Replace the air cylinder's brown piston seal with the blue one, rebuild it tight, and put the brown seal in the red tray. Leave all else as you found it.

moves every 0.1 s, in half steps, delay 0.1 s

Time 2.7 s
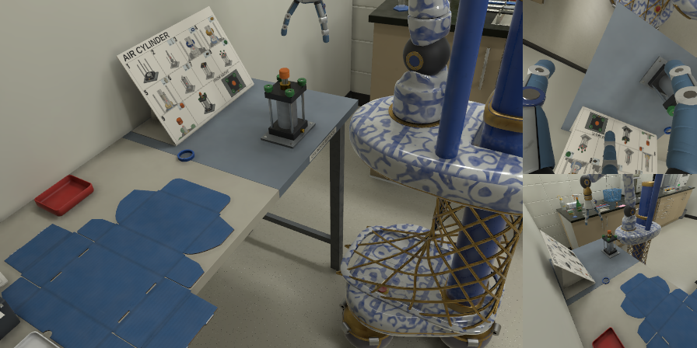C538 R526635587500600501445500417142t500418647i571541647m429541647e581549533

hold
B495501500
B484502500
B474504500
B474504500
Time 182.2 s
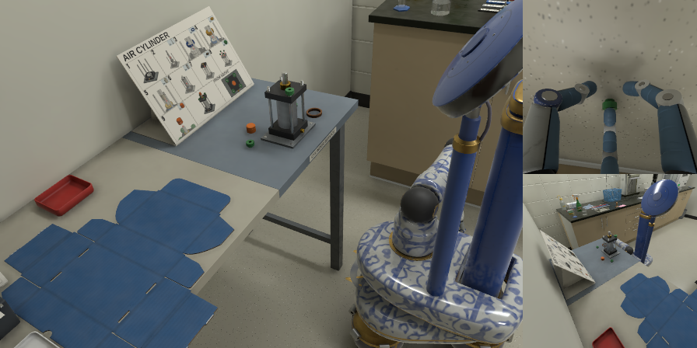C538 R673889614500600500431500572040t500472647i524514646m476514646e651755583

hold
hold
hold
R502500511t500501500
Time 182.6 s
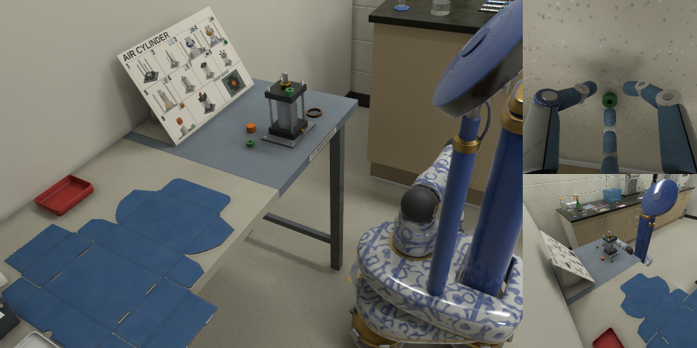C538 R673889614500600500431500572040t500472647i524514646m476514646e651755583

R506500520t500507498i493496498m507496498
R505504522t500502500i499499500m501499500
R504508519t500505498i494496498m506497498
R502512511t500498501i502501501m499501501
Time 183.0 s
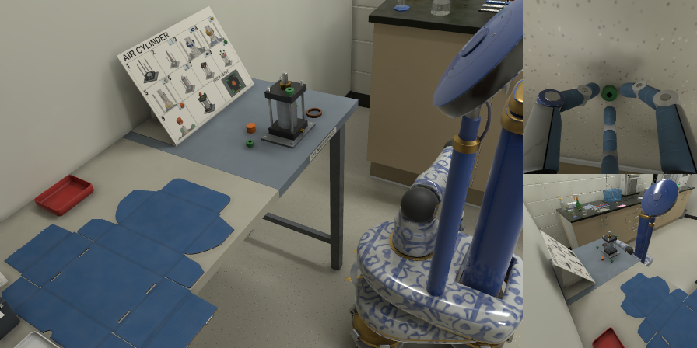C538 R674890618500600499431500572032t500476646i521512646m479512646e650757583

R502514504
R500516500
R500516500
R500510500
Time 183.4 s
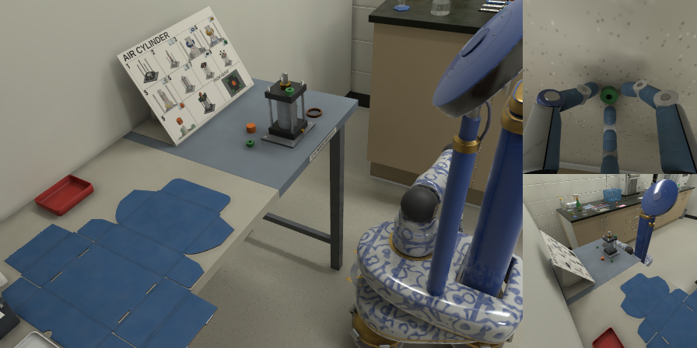C538 R675893619500600499431500572035t500475647i522513646m478513646e650762583

hold
R500500500
hold
Rt500503500i498499500m502499500
Rt500505500i496498500m504498500
Rt500505500
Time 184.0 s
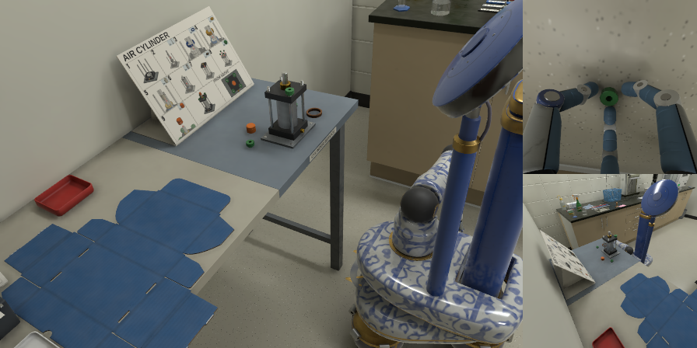C538 R675894619500600500431500572034t500475647i522513646m478513646e650763583

Rt500505500i496498500m504497500
Rt500505500i496498500m504497500
Rt500505500i496498500m504497500
Rt500505500i496497500m504498500
